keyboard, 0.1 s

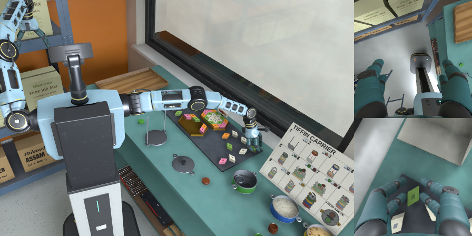R 509 1042 1095, 39 90 -20, -46 0 -89, 26, tips 19 -20 131, 19 22 131, -19 22 131, -19 -21 131. L -657 645 1309, 0 100 0, 94 0 35, 112, tips 19 66 131, 19 -66 131, -19 -66 131, -19 66 131. Base. Camera 1083, 5 62 78, 100 -8 0

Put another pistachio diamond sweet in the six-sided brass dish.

R> x9 thumb 0 4 2 index 0 1 2 middle 0 0 2 ring 0 -1 2
